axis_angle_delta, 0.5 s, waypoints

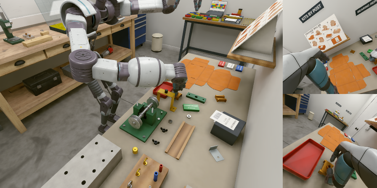R 761 -193 37, 1 5 -100, 16 99 5, 14, tips 24 34 134, 26 82 135, 9 54 93. L 659 164 462, 0 0 -100, -100 0 0, 119, tips 22 14 152, 30 -130 154, 6 -130 154. Base. Camera 875 -1007 656, -32 71 -63, 91 42 0

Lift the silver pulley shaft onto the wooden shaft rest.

right position: 0.0 0.0 2.4; thumb: 0.0 0.0 0.0; index: 0.0 0.0 0.0; middle: 0.0 0.0 0.0
left position: 0.0 0.0 0.0
base: 0.0 0.0 0.0
